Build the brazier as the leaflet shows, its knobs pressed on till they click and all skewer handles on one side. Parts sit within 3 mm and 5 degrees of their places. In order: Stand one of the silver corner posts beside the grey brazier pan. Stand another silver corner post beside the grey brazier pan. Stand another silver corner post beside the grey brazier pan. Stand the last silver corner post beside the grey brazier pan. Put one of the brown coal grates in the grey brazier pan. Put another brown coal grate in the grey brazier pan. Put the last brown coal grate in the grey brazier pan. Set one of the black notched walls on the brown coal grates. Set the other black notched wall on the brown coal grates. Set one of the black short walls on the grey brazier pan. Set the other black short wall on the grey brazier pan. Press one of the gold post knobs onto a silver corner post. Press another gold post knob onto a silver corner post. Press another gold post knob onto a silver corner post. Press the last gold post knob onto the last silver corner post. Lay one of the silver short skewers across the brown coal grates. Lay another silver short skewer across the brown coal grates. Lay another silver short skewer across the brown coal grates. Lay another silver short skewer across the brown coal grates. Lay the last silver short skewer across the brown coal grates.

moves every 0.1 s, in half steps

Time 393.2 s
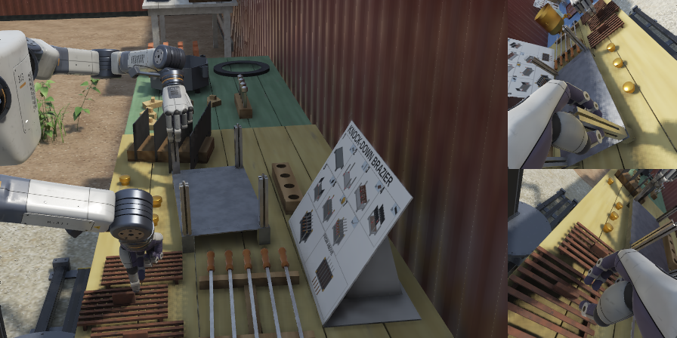C524 R440670503500600500487500599024t515527624i524567625m506566625r490540566l479539559e373597459 L441649647502600499477501597015t515468624i524439626m507438625r490457556l478459551e379616726

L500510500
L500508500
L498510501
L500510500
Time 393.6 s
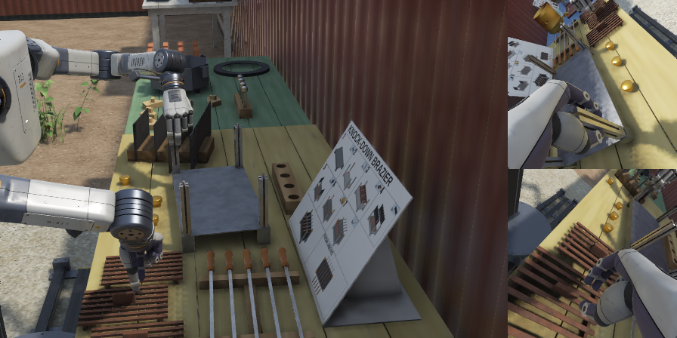C524 R440670503500600500487500599024t515527624i524567625m506566625r490540566l479539559e373597459 L441651647502600499477501597015t515468624i524439626m507438625r490457556l478459551e379617726

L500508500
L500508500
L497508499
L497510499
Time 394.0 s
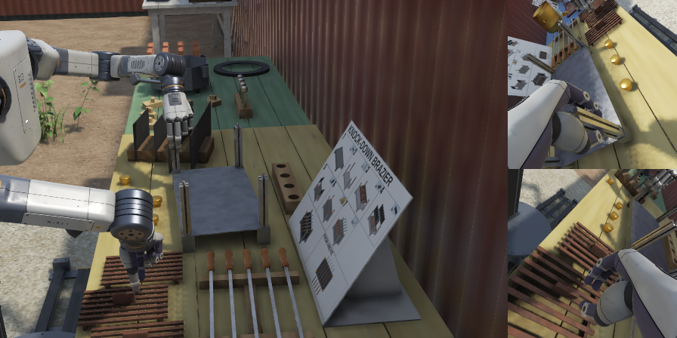C524 R440670503500600500487500599024t515527624i524567625m506566625r490540566l479539559e373597459 L441654647502600499477501597015t515468624i524439626m507438625r490457556l478459551e378618726

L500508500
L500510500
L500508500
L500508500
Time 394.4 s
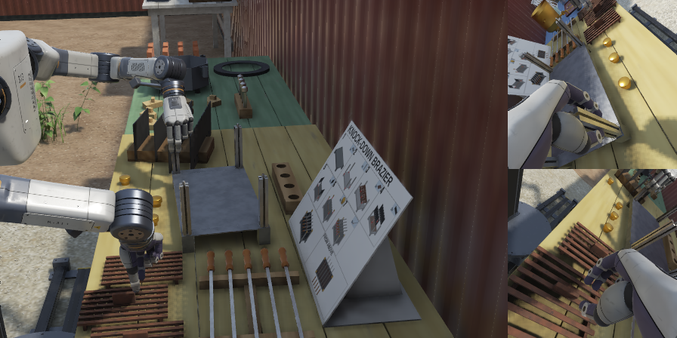C524 R440670503500600500487500599024t515527624i524567625m506566625r490540566l479539559e373597459 L441656647502600499477501597015t515468624i524439626m507438625r490457556l478459551e378619726

L500504500
hold
hold
R500492493 Lt503484495i498508497m499508496
R502486480 L500498500t501493498i499503499m500503498
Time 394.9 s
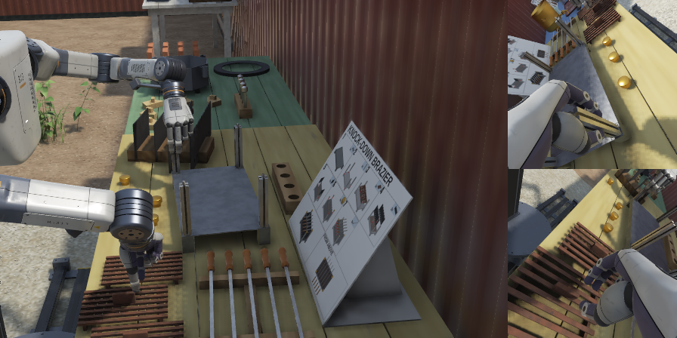C524 R440669502500600500487500599024t515527624i524567625m506566625r490540566l479539559e373596459 L441657647502600499477501597015t515468625i524439626m506438625r490457556l478459551e378619726

R507490457 Lt500501500i500499500m500499500
R510496434 Lt500503500i500497500m500497500
R513500411 Lt500505500i500496500m500496500
R515500399 L500498500t500510500i500489500m500489500r500500503l500500502
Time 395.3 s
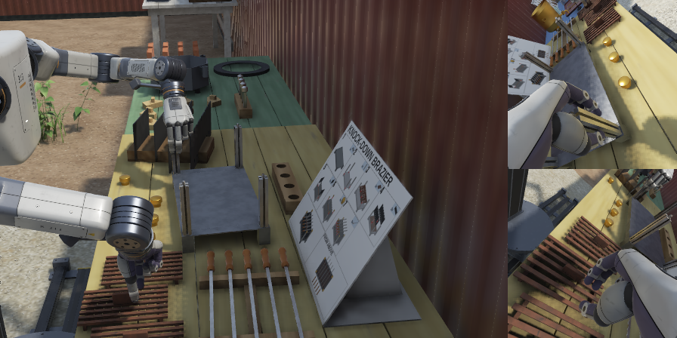C524 R441668492500600500487500599024t515527624i524567625m506566625r490540566l479539559e372596459 L441656647502600499477501597020t515471625i524437626m506436625r490457556l478459551e378619726

R515500408 L500490500t500508500i500491500m500491500r500501504l500501503
R513502423 L500476500i500494500m500495500r500502507l501502506e505486501
R507508449 L500456500l500501504e506480503
R503512470 L498438501r500499504e509474504
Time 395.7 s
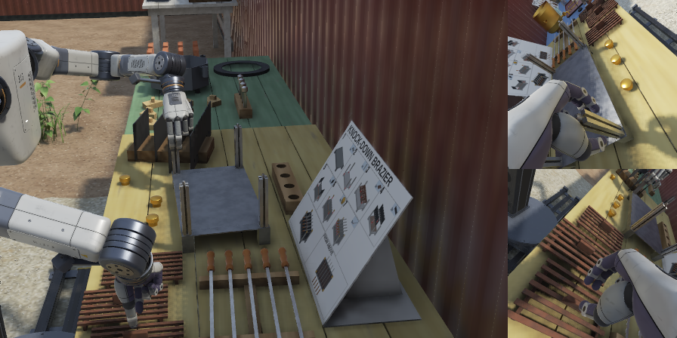C524 R444668473500600500487500599024t515527624i524567625m506566625r490540566l479539559e375598460 L441651647502600499477501597037t515479625i524427626m507427625r490459562l479460556e379616726

R502510487 L498430501r500500502l500500502
L500432504500496500500r500500502
R500500500 L504446514500488500500
L506458529501480502500l500500501
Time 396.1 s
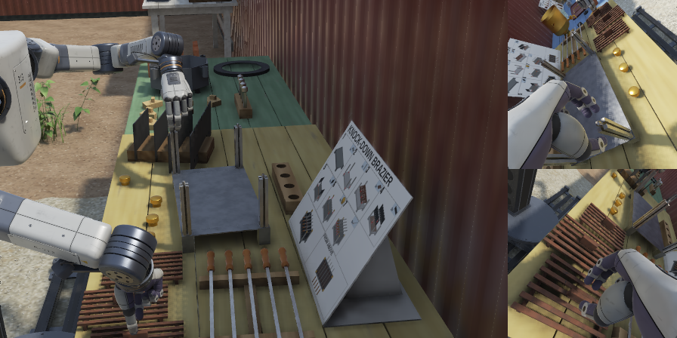C524 R445670471500600500487500599024t515527624i524567625m506566625r490540566l479539559e376599460 L442638649502600499473501596037t515479625i524427626m507427625r490459565l478460558e380611727

L509466539498472501500r500501501l500500501
L510470545498466501500
L509472548500464500500l501500501
L511472549501464502500
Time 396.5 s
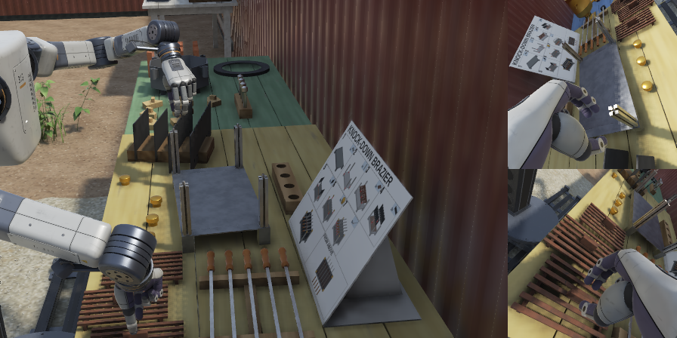C524 R444670471500600500487500599024t515527624i524567625m506566625r490540566l479539559e376599460 L443631658502600499451502587037t515479625i524427626m507427625r490460566l478460559e374607731

L511474549501464502500
L511474549501464502500
L511474549500464500500
L511474549500464500500
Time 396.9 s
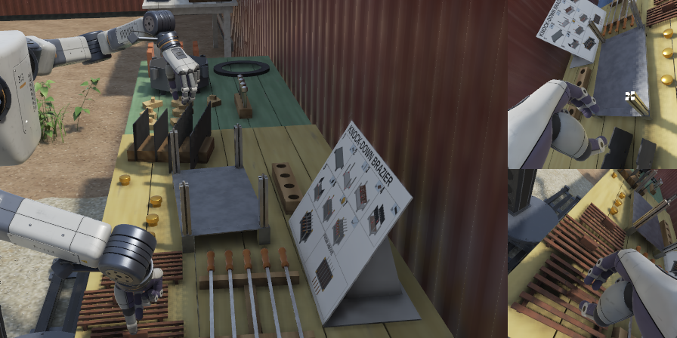C524 R444670471500600500487500599024t515527624i524567625m506566625r490540566l479539559e376599460 L446625668501600500430501572037t515479625i524427626m507427625r490460566l479460559e368604734

L511474549500462500500
L512472548500462500500
L511470549501464502500
L509468548501466502500e487480505
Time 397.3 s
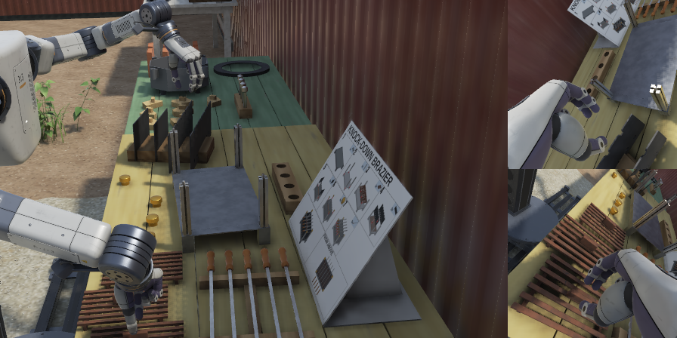C524 R444670471500600500487500599024t515527624i524567625m506566625r490540566l479539559e376599460 L448620679500600500414500550037t515479625i524427626m507427625r490460566l479460559e364601735

L509470543500468500500
L509476534500474500500
L505484525500482500500
L505488516500488500500
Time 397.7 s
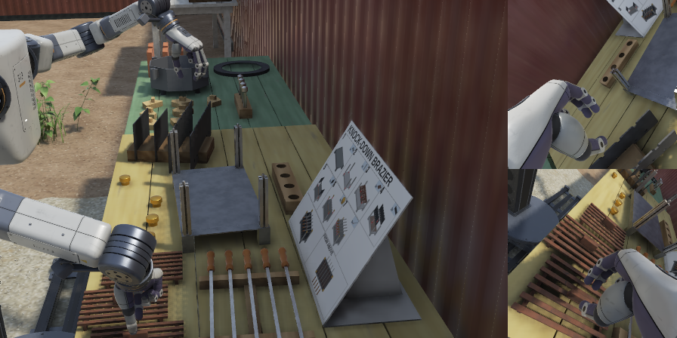C524 R444670471500600500487500599024t515527624i524567625m506566625r490540566l479539559e376598460 L450615686500600500406500534037t515479625i524427626m507427625r490460566l479460559e363598736

hold
hold
hold
hold
R500508500 L500500500
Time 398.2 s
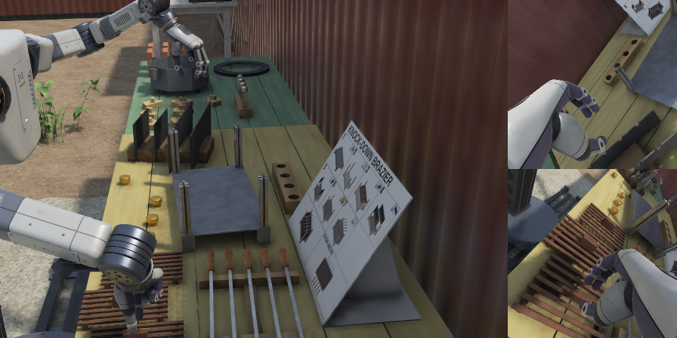C524 R444670471500600500487500599024t515527624i524567625m506566625r490540566l479539559e376598460 L450614687500600500405500530037t515479625i524427626m507427625r490460566l479460559e363598736

R502520499
R502532499
R502536499t500506500i500495500m500495500
R500530500501500497500
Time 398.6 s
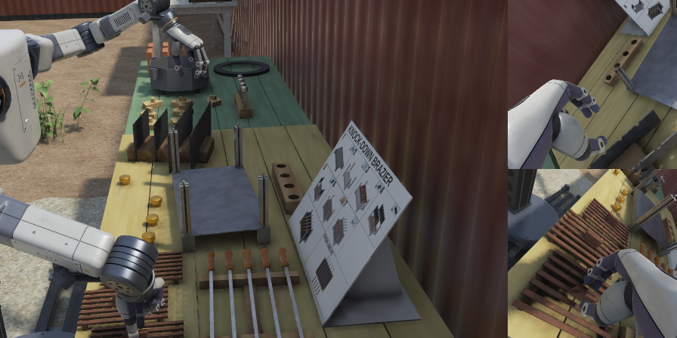C524 R445674471500600500487500599024t515527624i524566625m506566625r490540566l479539559e378600460 L450614687500600500405500530037t515479625i524427626m507427625r490460566l479460559e363598736

R500520500i500495500m500495500
R500510500500502500500t500505500i500495500m500495500
R500504500t500504500i500495500m500495500
Rt500505500i500495500m500495500 L500500500
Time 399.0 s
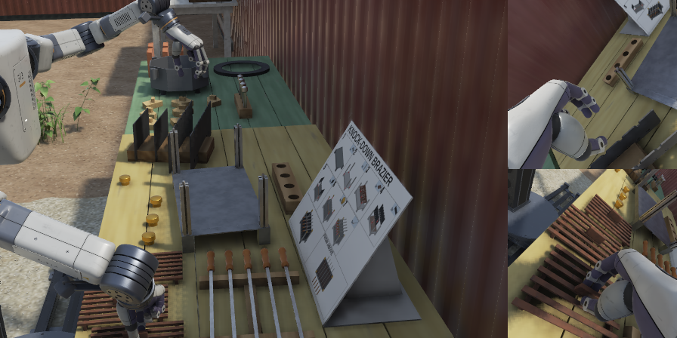C524 R445678471500600500488500599009t515535625i524559625m506558626r490540566l479539559e378601461 L450614687500600500405500530037t515479625i524427626m507427625r490460566l479460559e363598736

Rt500505500i500495500m500495500
Rt500500499i500495500m500499500
Rt501508497i499496498m500496497r500500499
Rt502517493i498493496m499492495r500500497l500500497
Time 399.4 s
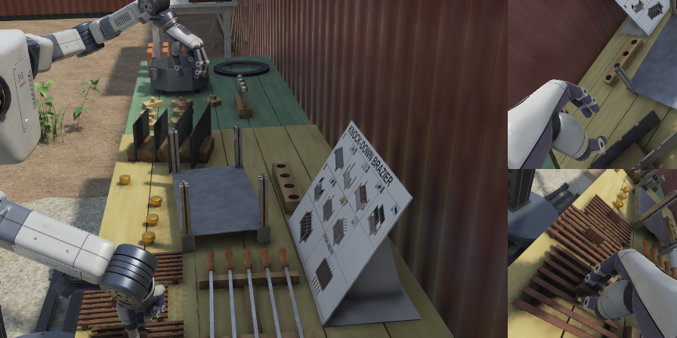C524 R445678471500600500488500599006t515536625i524556626m506557626r490540566l479539559e378601461 L450614687500600500405500530037t515479625i524427626m507427625r490460566l479460559e363598736

Rt503524490i497490495m499489494l501500497
R500498500t503522491r500500497
R500488500r500500497l501501497
R501476502
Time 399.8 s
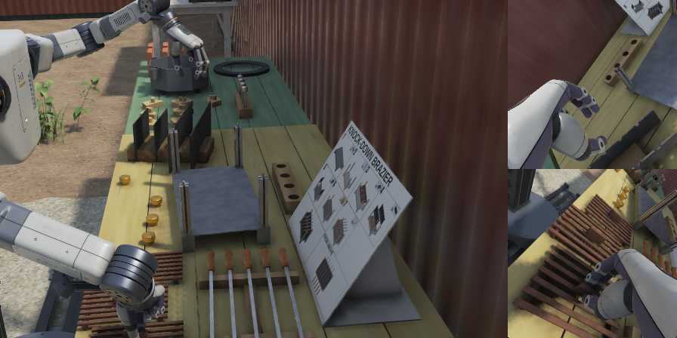C524 R445678471500600500488500599003t515538624i523556625m506556625r490540562l479539556e378601461 L450614687500600500405500530037t515479625i524427626m507427625r490460566l479460559e363598736

R503456505r500500497
R503438512t502521492r500500497l500500498
R507418528
R511412547500498500500r500501497l500500498
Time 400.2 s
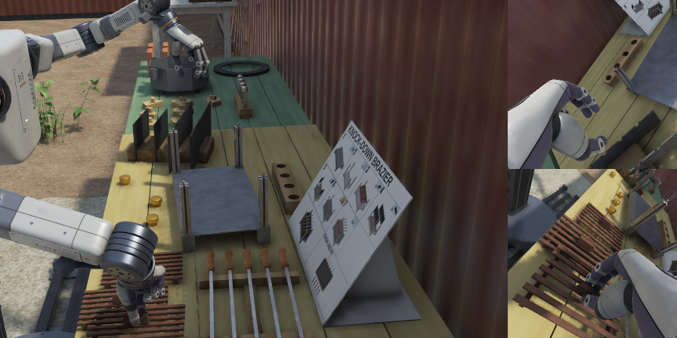C524 R446667474500600500488500599003t515539624i523557625m506556625r490540559l479540553e376598460 L450613687500600500405500530037t515479625i524427626m507427625r490460566l479460559e363598736

R518414562
R519422572500498500500
R522430580r500501499l500501499
R523434586
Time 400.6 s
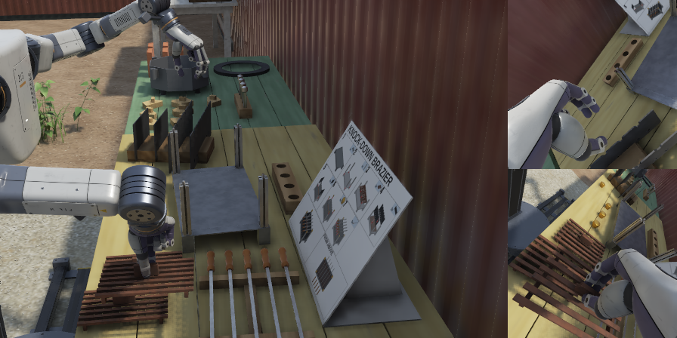C524 R450651488501600500487500599003t515539624i523557625m506556625r490541557l479540552e377596460 L450614687500600500405500530037t515479625i524427626m507427625r490460566l479460559e363598736

R525440590500498500500
R527444593r499501499l500501499e542504512
R526452591e546498515
R525452594
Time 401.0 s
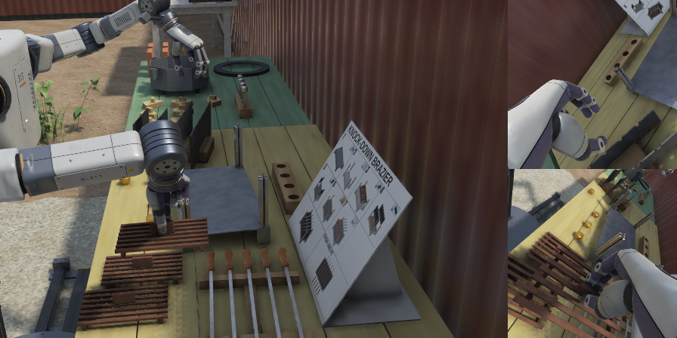C524 R455640507500600499486501599003t515539624i523557625m506556625r490542556l478542551e385597463 L450614687500600500405500530037t515479625i524427626m507427625r490460566l479460559e363598736

R525456599501498502500
R527460598
R527466598502498499500
R527468598
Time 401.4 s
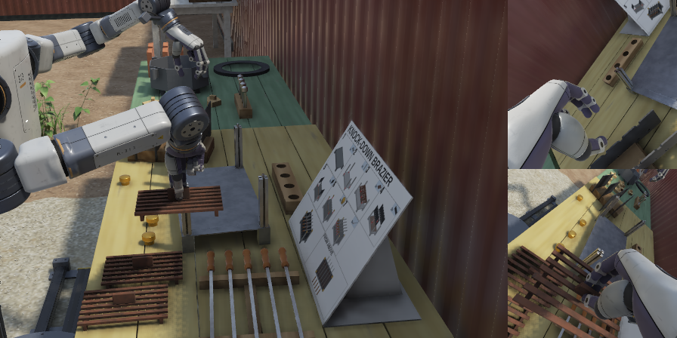C524 R461632527500600500485500599003t515539624i523557625m506556625r490542556l478542551e398599469 L450614687500600500405500530037t515479625i524427626m507427625r490460566l479460559e363598736

R526470600500498500500
R526472600500498500500
R528476602e567494556
R528482602502498499500t501520491r500501500e561494557
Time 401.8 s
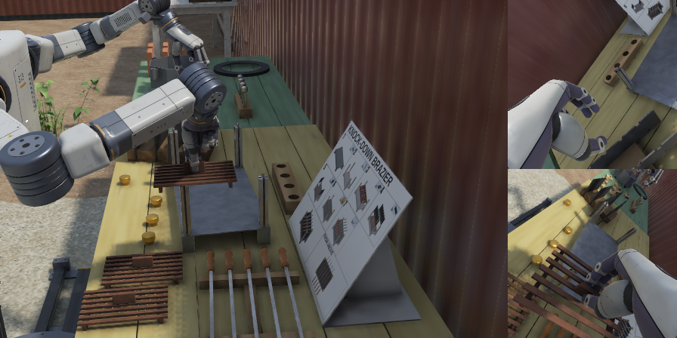C524 R466627546500600500483500599003t515539624i523557625m506556625r490542556l478542551e412599479 L450614687500600500405500530037t515479625i524427626m507427625r490460566l479460559e363598736

R529488604e560496562
R528494602499498498500e558496568
R526504600499498498500e556496572
R525514594e548502569
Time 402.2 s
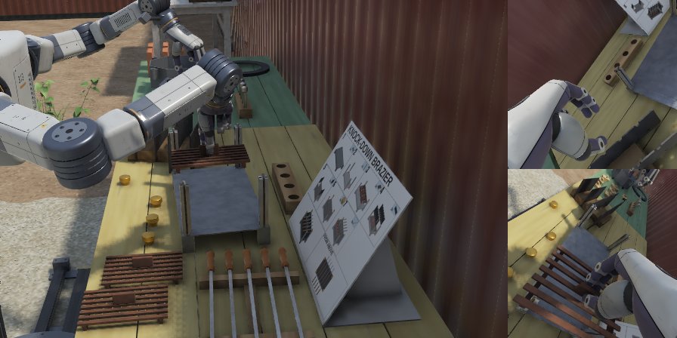C524 R473627570500600499482501598003t515539624i523557625m506556625r490543556l478542551e425599493 L450614687500600500405500530037t515479625i524427626m507427625r490460566l479460559e363598736

R521526576e531512553
R512540551e519520536
R505558525e507524517
R501576506e496534500
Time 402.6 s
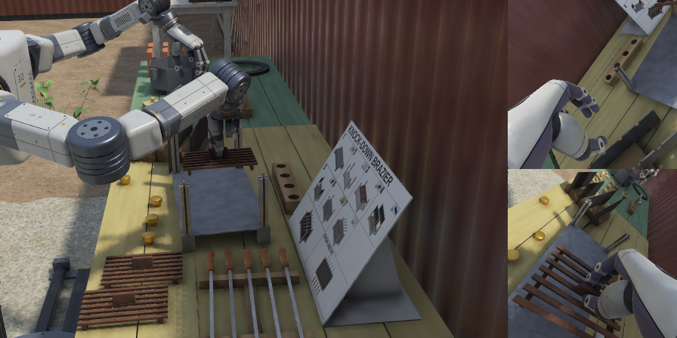C524 R477636583500600500481500598003t515539624i523557625m506556625r490543556l478542551e430602502 L450614687500600500405500530037t515479625i524427626m507427625r490460566l479460559e363598736

R499588498e494538497
R497592499e492542498
R500582500e493534500
R500566500
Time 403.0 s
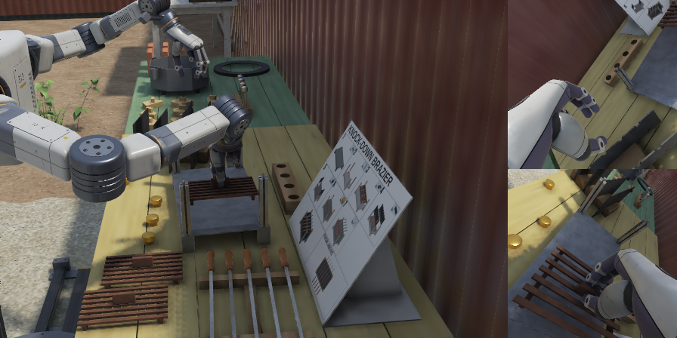C524 R477655582500600500482500598003t515539624i523557625m506556625r490543556l478542551e428611502 L450614687500600500405500530037t515479625i524427626m507427625r490460566l479460559e363598736

R497544499
R497528499500498500500
R500508500
hold
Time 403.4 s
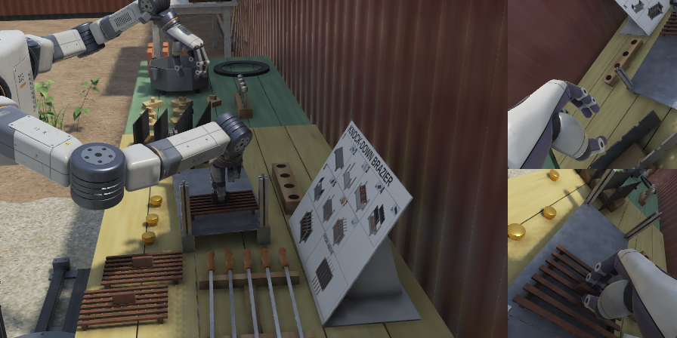C524 R477663582500600500481500598003t515539624i523557625m506556625r490543556l478542551e427614502 L450614687500600500405500530037t515479625i524427626m507427625r490460566l479460559e363598736

hold
R498494501
hold
hold
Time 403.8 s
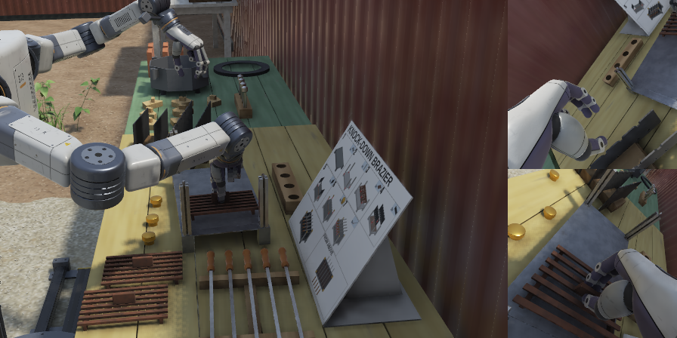C524 R477663582500600500481500598003t515539624i523557625m506556625r490543556l478542551e427614502 L450614687500600500405500530037t515479625i524427626m507427625r490460566l479460559e363598736

R498494501
hold
hold
Rt500519492i498489495
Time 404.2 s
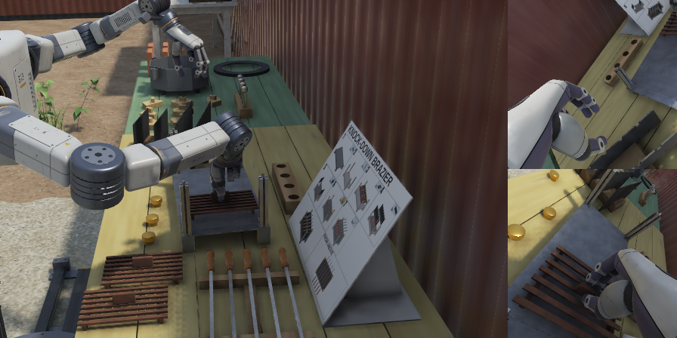C524 R477663583500600500481500598003t515539624i523557625m506556625r490543556l478542551e427614502 L450614687500600500405500530037t515479625i524427626m507427625r490460566l479460559e363598736

hold
R499498498
R500500496503500501500
R502502492
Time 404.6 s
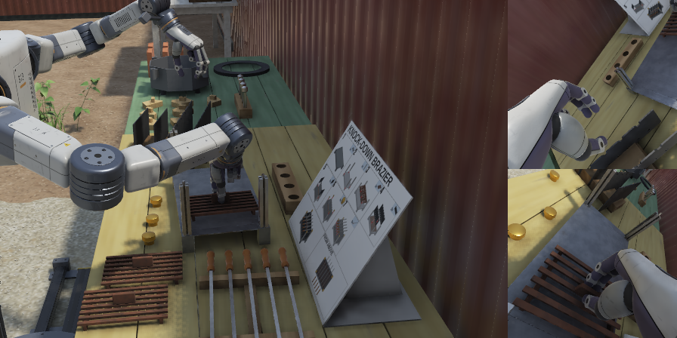C524 R477663582500600500481499598003t514538624i523556625m506556625r490543556l478542551e427614502 L450614687500600500405500530037t515479625i524427626m507427625r490460566l479460559e363598736

R501504490504500502500
R501504490504498502500
R500506493
R500506493503500501500
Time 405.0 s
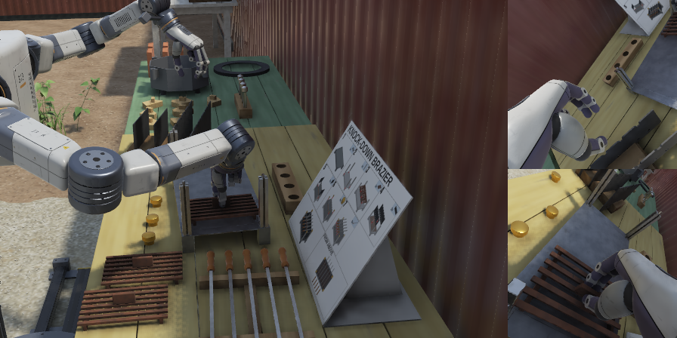C524 R477665580498600503480497598003t514538624i523556625m506556625r490543556l478542551e426616501 L450614687500600500405500530037t515479625i524427626m507427625r490460566l479460559e363598736

R500506496
R500506496
R499504498
hold
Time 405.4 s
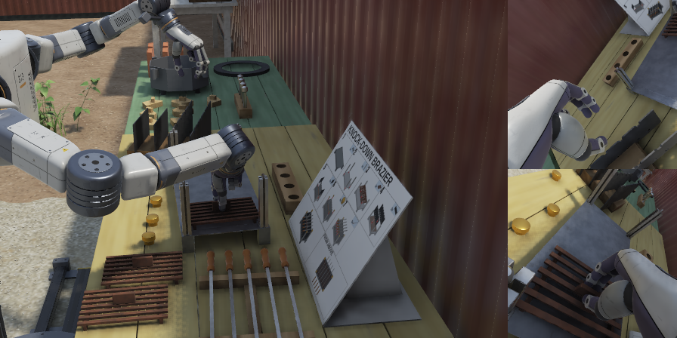C524 R477667579498600504480496598003t514538624i523556625m506556625r490543556l478542551e426617501 L450614687500600500405500530037t515479625i524427626m507427625r490460566l479460559e363598736

hold
R500500500t501510497i500495499m500495498
R500498500t501500500i500499500m500499500
Rt500498500i500502500m500502500
Rt500496500i499504500m500504500
Rt500491500i500510500m500510500r500499502l500499501
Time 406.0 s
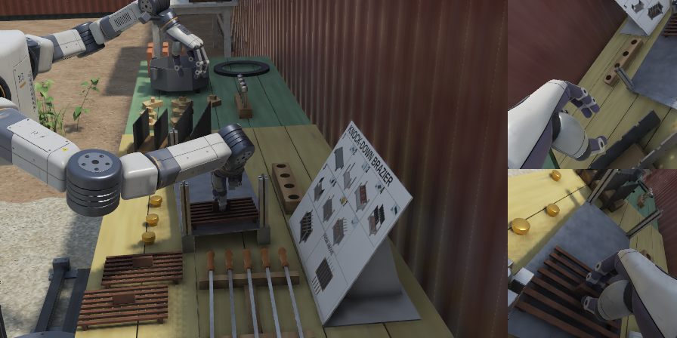C524 R477667579498600504480496598007t514536624i523557625m506557626r490543556l478542551e426617501 L450614687500600500405500530037t515479625i524427626m507427625r490460566l479460559e363598736

Rt500491500m500509500r500497503l501498505
Rt500494500i501505500m500506500r500499505l500499504
Rr500499503l501498504
R500502500t501500500r500500502l501499504
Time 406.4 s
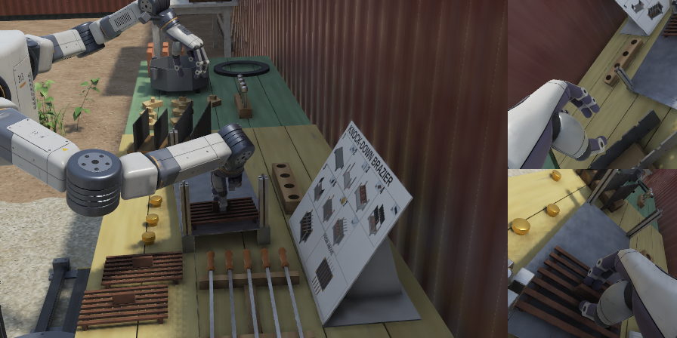C524 R477667579498600504480496598024t514527624i523566625m506567625r490541560l478540555e426617501 L450614687500600500405500530037t515479625i524427626m507427625r490460566l479460559e363598736

R502504499r500501504l501499504
Rr500501504
Ri500501500
Rr500500502l500500501
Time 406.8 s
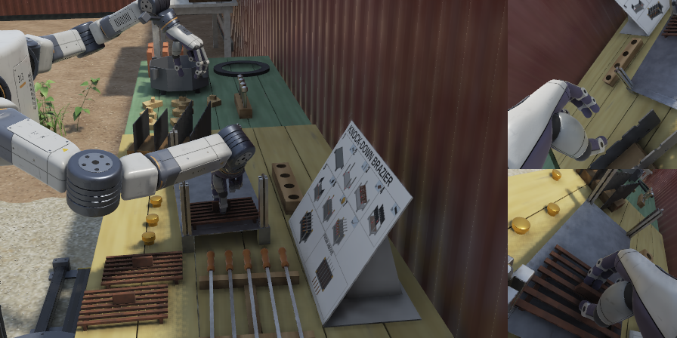C524 R478667579498600504480496598024t515527624i524566625m506567625r490542564l479539559e426617501 L450614687500600500405500530037t515479625i524427626m507427625r490460566l479460559e363598736

Rr500499501
R500494500
R500482500r500499501
R501470497
R501462490
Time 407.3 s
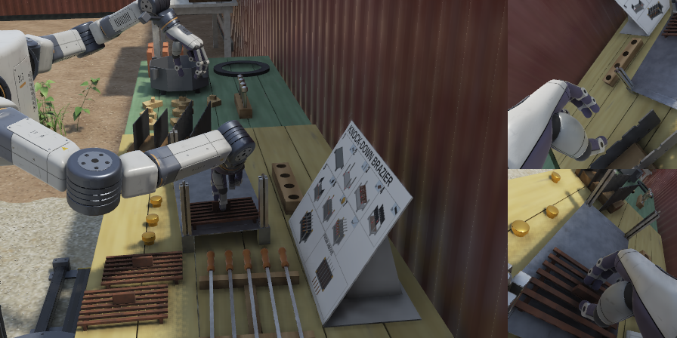C524 R478664579498600504480496598025t515527624i524567625m506567625r490540566l479539559e426616501 L450614687500600500405500530037t515479625i524427626m507427625r490460566l479460559e363598736

R505464474
R509472448e489482474
R510484422e479482461
R506492404498502501500e470488453
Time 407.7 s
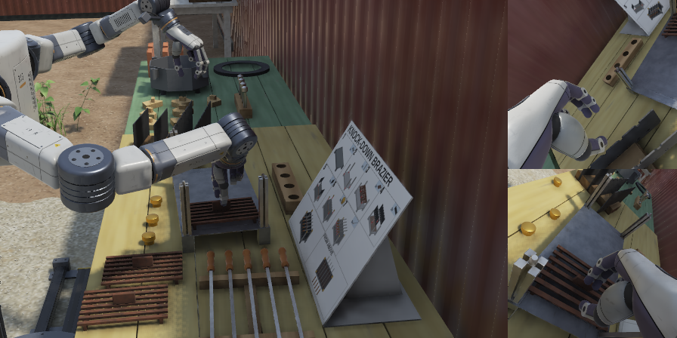C524 R479658569499600504480496598024t515527624i524567625m506567625r490540566l479539559e424612495 L450614687500600499405500530037t515479625i524427626m507427625r490460566l479460559e363598736

R497498395e461490446
R487500394497502499500
R479502397
R471506399500502500500
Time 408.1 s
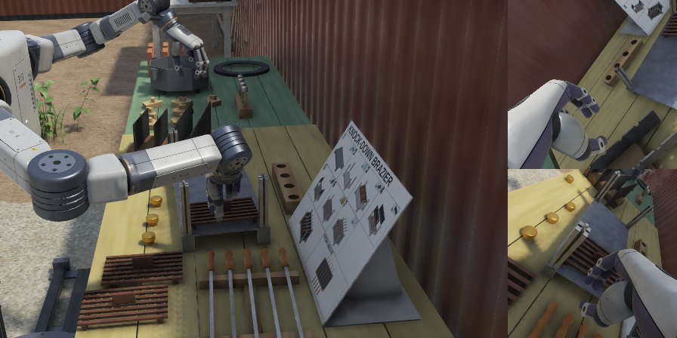C524 R477658550499600502482497598025t515527624i524567625m506567625r490540566l479539559e414610484 L450614687500600500405500531037t515479625i524427626m507427625r490460566l479460559e363598736

R460510400498504501500
R452510403
R444512408497502499500
R439514415499502498500e425472447
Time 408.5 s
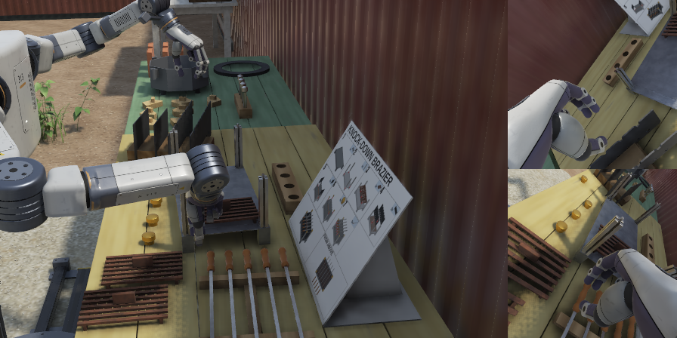C524 R467660526499600501484499599025t515527624i524567625m506567625r490540566l479539559e400608472 L450614687500600500405500530037t515479625i524427626m507427625r490460566l479460559e363598736

R432516419
R425516423498502501500
R419518434498502501500
R413520440
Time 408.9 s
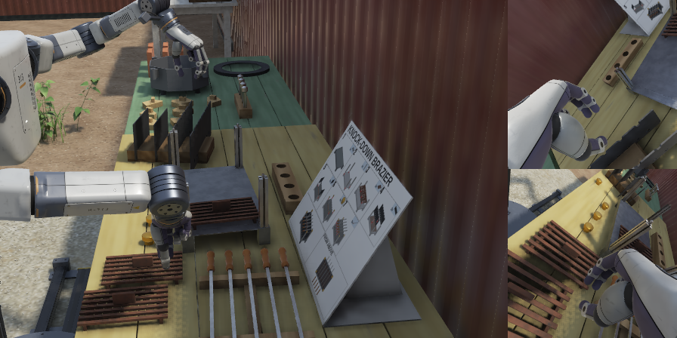C524 R451663510500600500485500599025t515527624i524567625m506567625r490540566l479539559e383602462 L450614687500600499405500530037t515479625i524427626m507427625r490460566l479460559e363598736

R418522451500502500500
R425522463
R442522476500502500500
R465520488
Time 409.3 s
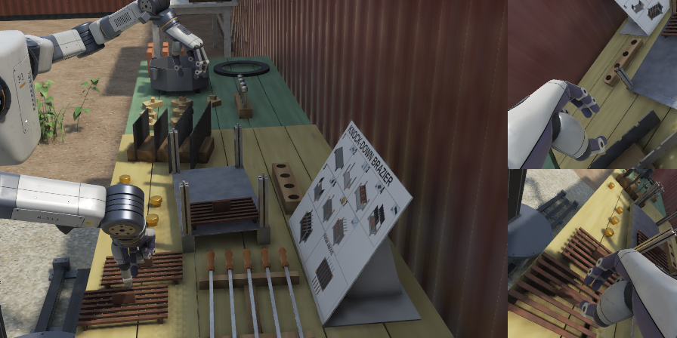C524 R436668502501600500487500599025t515527624i524567625m506567625r490540566l479539559e369594458 L450613687500600500405500530037t515479625i524427626m507427625r490460566l479460559e363598736

R483516494
hold
hold
hold
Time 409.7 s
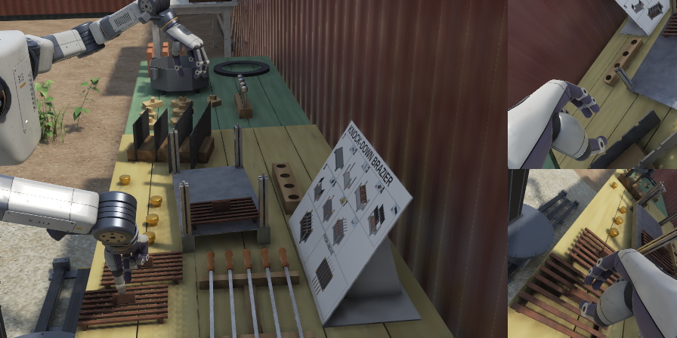C524 R433670501500600500487500599025t515527624i524567625m506567625r490540566l479539559e367593458 L450614687500600500405500530037t515479625i524427626m507427625r490460566l479460559e363598736

R500508500498500501500
R499518498
R499530498
R502534499t500504500i500496500m500495500
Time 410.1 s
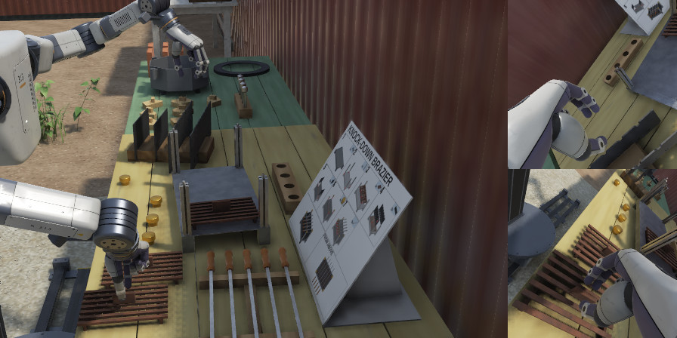C524 R433674501500600500487500599024t515528624i524567625m506567625r490540566l479539559e368594458 L450614687500600500405500530037t515479625i524427626m507427625r490460566l479460559e363598736

R500530500
R500520500t500504500i500496500m500495500
R500510500t500504500i500495500m500494500
R500504500t500504500m500495500
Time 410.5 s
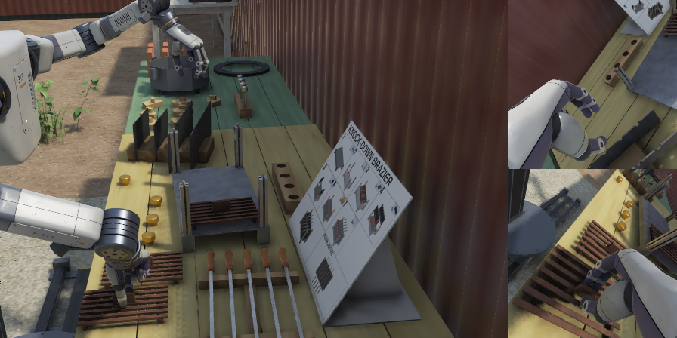C524 R433678501500600500487500599013t515533624i524561625m506559626r490540566l479539559e370595458 L450614687500600500405500530037t515479625i524427626m507427625r490460566l479460559e363598736

Rt500504500i500495500m500494500
Rt500504500i500495500m500494500
Rt500504500i500495500m500499499
Rt500504500i500495500
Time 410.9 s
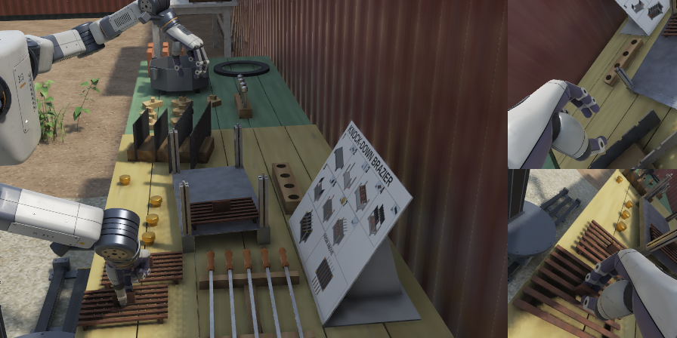C524 R433678501500600500487500599006t515536625i524556626m506557626r490540566l479539559e370595458 L450614687500600500405500530037t515479625i524427626m507427625r490460566l479460559e363598736

Rt500505499i499498499m500495498
Rt501513495i498494497m500490496r500500497l500500498
Rt502520491i497490495m499487494l501500497
R500492500t502521491i498489495m499487494r500500497
